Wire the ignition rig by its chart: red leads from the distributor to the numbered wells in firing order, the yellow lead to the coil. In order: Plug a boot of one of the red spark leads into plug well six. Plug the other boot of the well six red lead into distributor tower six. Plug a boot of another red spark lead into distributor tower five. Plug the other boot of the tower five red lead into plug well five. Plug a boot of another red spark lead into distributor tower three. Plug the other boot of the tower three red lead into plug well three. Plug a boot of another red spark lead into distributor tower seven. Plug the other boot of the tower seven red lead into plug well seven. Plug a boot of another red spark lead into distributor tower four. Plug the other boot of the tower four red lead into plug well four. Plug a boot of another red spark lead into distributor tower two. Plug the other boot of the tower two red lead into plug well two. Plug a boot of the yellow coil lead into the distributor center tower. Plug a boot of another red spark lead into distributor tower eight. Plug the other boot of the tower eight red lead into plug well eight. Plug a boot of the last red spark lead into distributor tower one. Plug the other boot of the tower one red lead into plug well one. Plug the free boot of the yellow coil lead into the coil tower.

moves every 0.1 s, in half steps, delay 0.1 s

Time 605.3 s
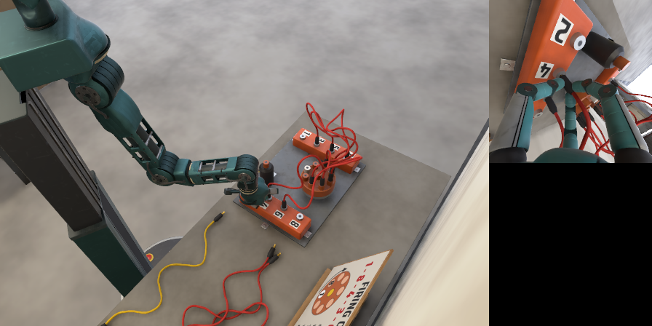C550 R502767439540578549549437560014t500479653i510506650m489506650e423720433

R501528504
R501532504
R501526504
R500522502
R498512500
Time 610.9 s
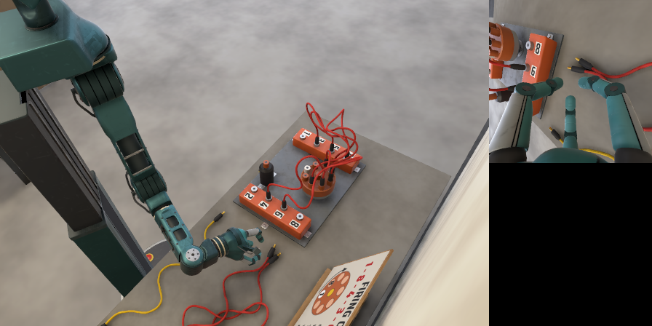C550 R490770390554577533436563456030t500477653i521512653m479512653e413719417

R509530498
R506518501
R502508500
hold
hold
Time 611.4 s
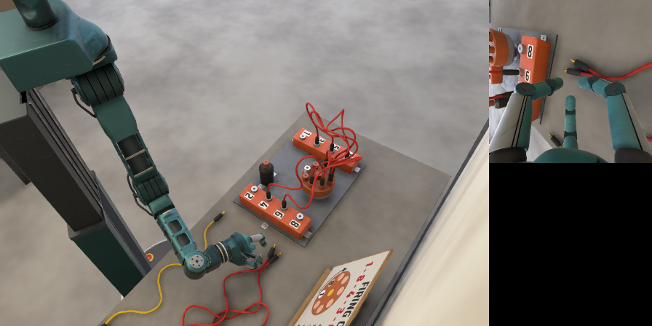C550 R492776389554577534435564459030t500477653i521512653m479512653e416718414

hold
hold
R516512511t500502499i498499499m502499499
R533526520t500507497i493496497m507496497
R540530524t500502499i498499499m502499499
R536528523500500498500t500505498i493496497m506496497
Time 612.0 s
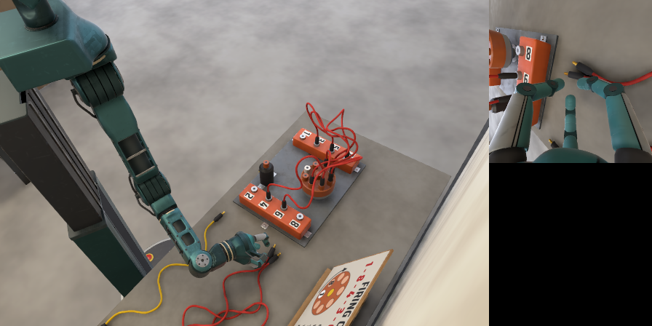C550 R496779392554577534434564459022t500481651i517510651m483510651e417718414

R529522520t500508497i489494495m511494495
R522518514t500510496i488493494m512493494
R513516507t500495502i506503503m495503503
R504518503t500491504
R500516498500496500500t500491504
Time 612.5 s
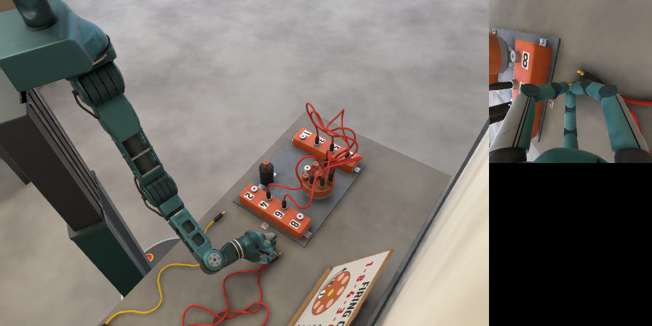C550 R502785396554577534435564459011t500485650i511506649m489506649e423716411

R501512496500494500500
R495508505500490500500
R486508518500488500500
R481508523500486500500i503502502
R481510525500484502500
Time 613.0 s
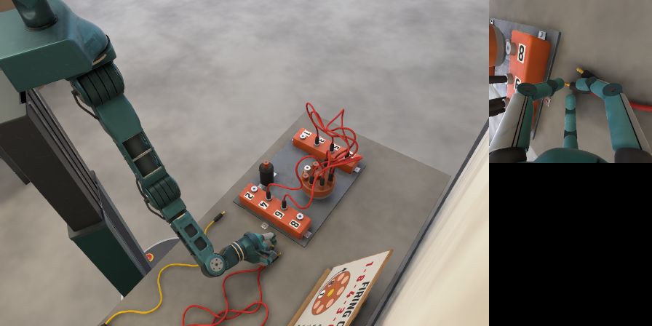C550 R501787397553576538439565454024t500479653i517510651m482510652e426713407

R484514519
R487518516503496505500
R492516511
R492518513
Ri500500502
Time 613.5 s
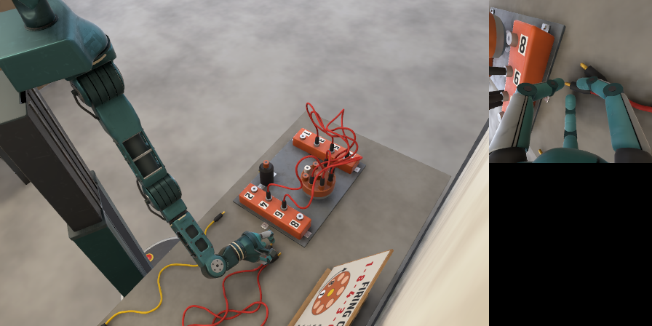C550 R500787398551576539442565450025t500479653i518510652m482510652e427713406

hold
Ri501501502
Ri502501502
hold
R491506517i503502502
R491496517
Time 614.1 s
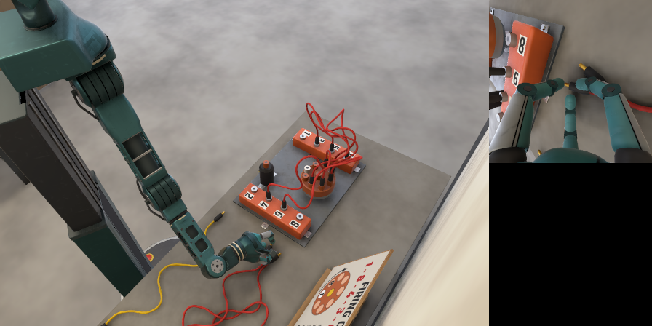C550 R500787398552576539442564450024t500479653i516509652m482510652e427712405

R491496515i503502502
Ri501500501
hold
Ri499499500
Ri498499499
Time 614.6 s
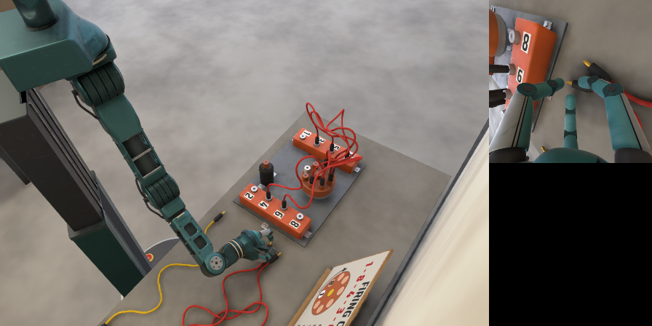C550 R499786399550577540441564451027t500479653i521512654m482510652e425714408

R499504506502500502500t500498500i499499499m498501501
R508498512496504511500i499500499
R518492514488510520500i500500499
R521494510486510522500
R517502505486506518500
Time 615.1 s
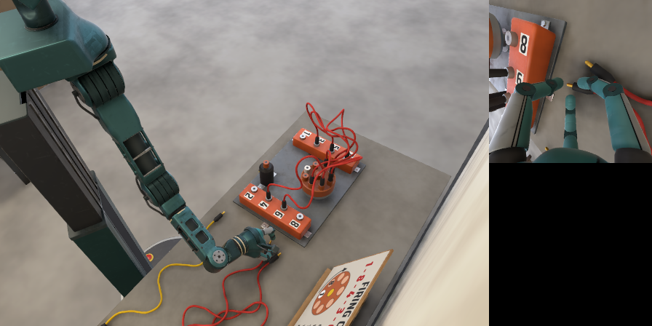C550 R500786401545582536435558450028t500478653i519511653m481511653e423716413

R512512500489504514500
R504516499492502509500
R500514500
R496510501
R489506502500496498500
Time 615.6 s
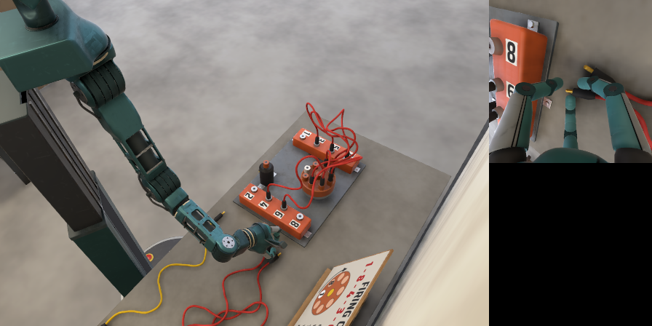C550 R502788401537589527428546448028t500477653i519511652m481511653e424717416

R483506503503492496500
R479504502505488495500
R477502504508486491500m499501500
R475502503510488490500
R477502504510490490500
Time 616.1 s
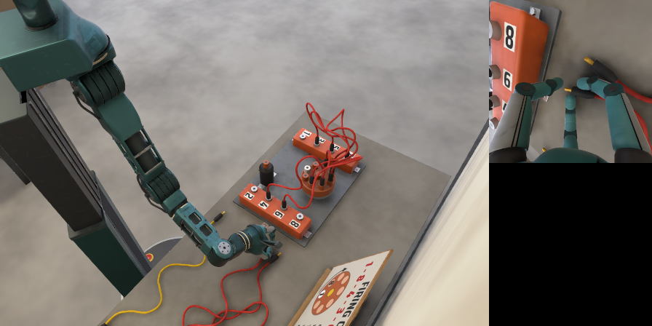C550 R498789402538586533434550444027t500477653i519511652m482510652e423717414

R486500501510494490500m498501501
R494496497510496490500i502501501m498501501
R499492494510500492500m498501501
R499490494507500493500
R499494496i499500500m500500499
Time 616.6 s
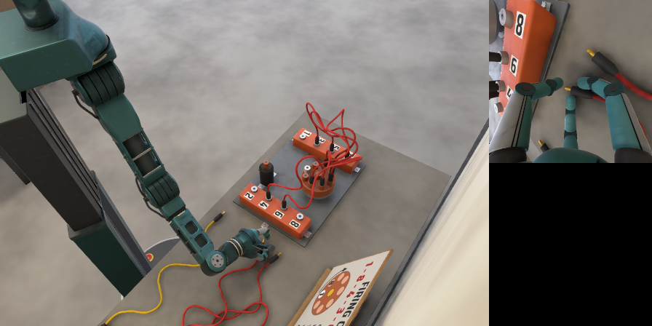C550 R495788402544579542442561446029t500477653i520511653m480511653e425715409

R498498498502500498500m501500500
hold
hold
hold
hold
hold
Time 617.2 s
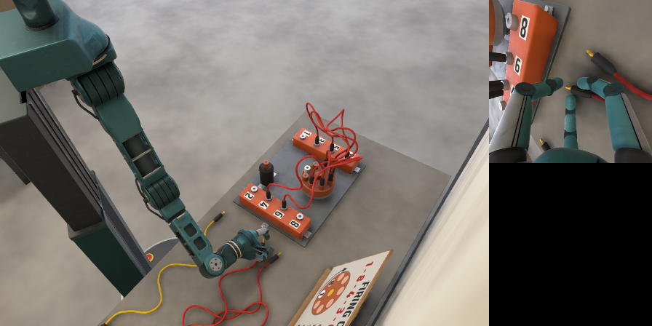C550 R495787401546577543443563448028t500477653i519511653m481511653e425714407

R500500502
R500502502
hold
R500500500
hold
Rt500501499i499499499m502499499
R499504496t500505499i495497498m506497498
R496508489t500501500i499499500m501499500
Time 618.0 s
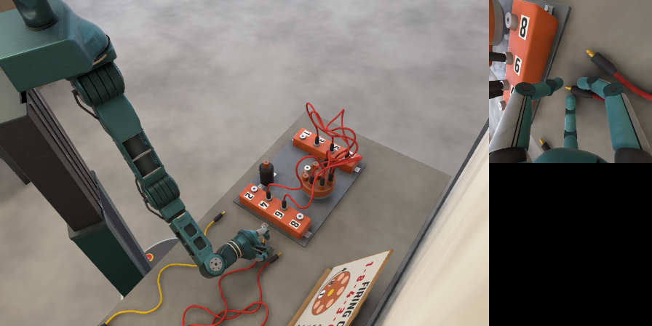C550 R495787401546577543443563448028t500478652i519511652m481511653e425714407

R497508485500500498500t500502499i496498498m504498498
R496506487t500499501i502501501m498501501
R498506489m498501501
R497506493t500499501i503502502m497502501
R499504496498502500500
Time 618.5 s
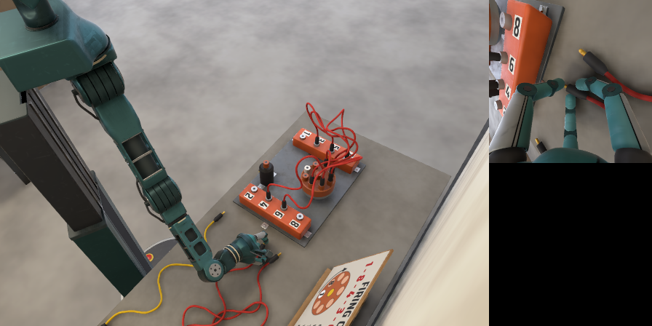C550 R494789399547577544444564448023t500480653i517510652m483510652e428710402

Ri503502502
hold
R500504500500500500500i504502502m497502502
hold
Ri505503502
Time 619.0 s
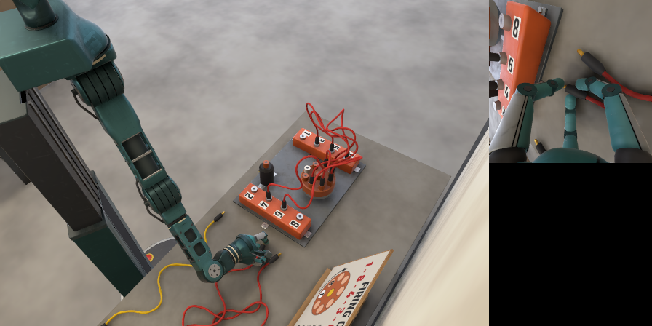C550 R494789398548577543444564448023t500479653i516509652m483510652e428710401

Rt500509500i491495501m509495501
Ri484491492m516491493
R500504502
Ri487493492m512494493
Ri487494493
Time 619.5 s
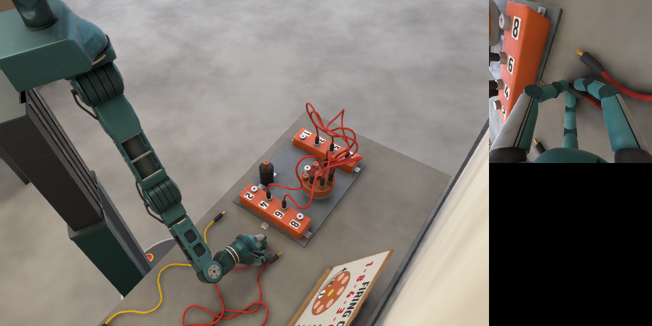C550 R494789398548577543444564448013t500487653i514508652m486508653e428710401

R500502502t500501499i487494493
Ri487494494
hold
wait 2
R500500502t500501500
R500496502
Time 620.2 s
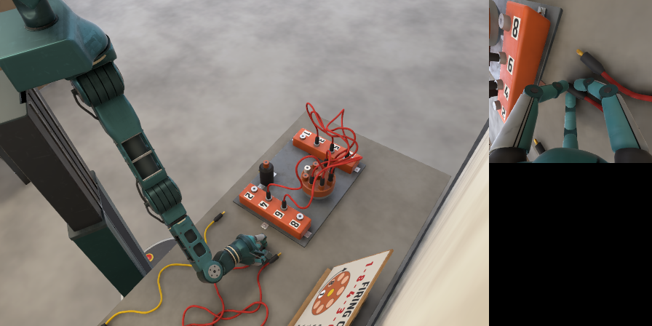C550 R494789398548577543444564448013t500488652i514508652m486508652e428710401

R500492502
R500486500
R500482500t500502500
R500478500
R500478502
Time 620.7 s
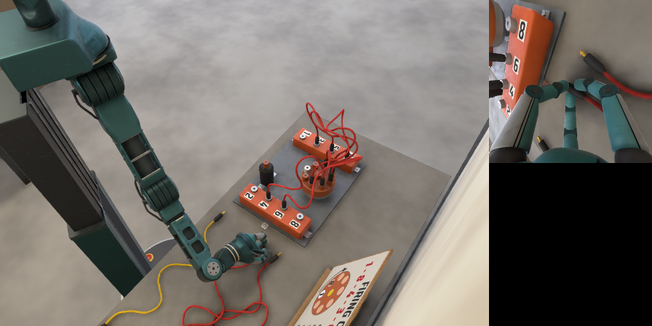C550 R494786398547577543443564448013t500488653i514508652m486508652e425713405

R500482502
R500490502
hold
hold
hold
R498482500
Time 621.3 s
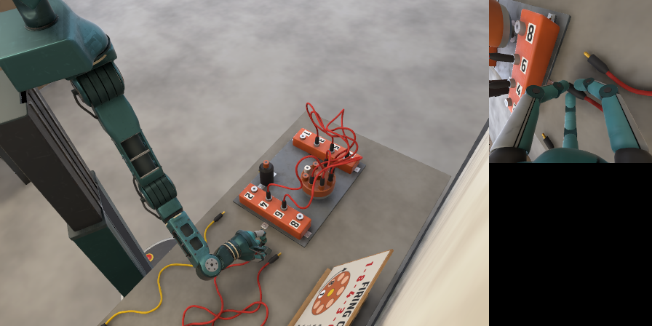C550 R494783398547577543444564448013t500488653i514508652m486508652e423715408

R494462501
R487446504502500498500
R483434503507500493500
R480426496514500488500
R478422490521498486500
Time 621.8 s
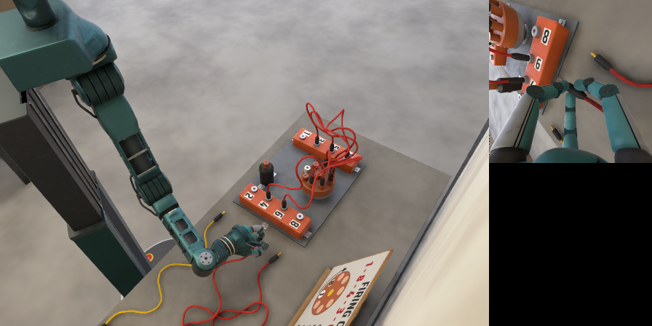C550 R492772399549575545445566449013t500488653i514508653m486508652e418718414

R476422485523498484500
R476422485524498482500
R475424483523500484500
R475422481521500486500
R473422479521502488500
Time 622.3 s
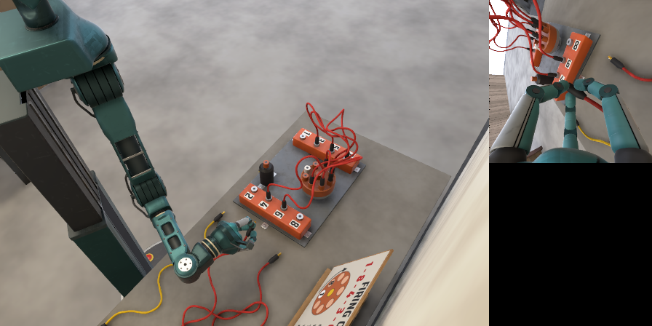C550 R486751395558557558456582464013t500488653i514508653m486508652e414718412

R474424477521506488500
R475424473521508488500
R473426471521506488500
R473426469521502488500
R473426469519500485500
